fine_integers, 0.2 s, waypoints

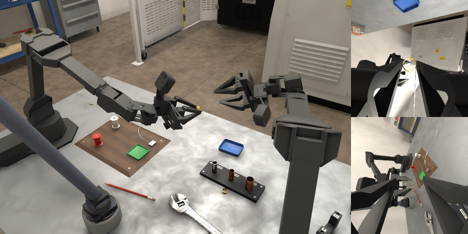R 419 -65 225, -45 83 -32, 45 -9 -89, 47. L 354 -27 197, 89 -37 -26, 38 92 2, 23. Camera -173 -497 679, 55 59 -58, 71 -71 -5
41907,-6531,22457,-17250,-7891,940,4653,35366,-2725,19700,3699,18028,-2613,2276

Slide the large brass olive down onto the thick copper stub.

38041,-4951,20198,-17289,-8045,996,4648,35367,-2729,19695,3618,18048,-2577,1882
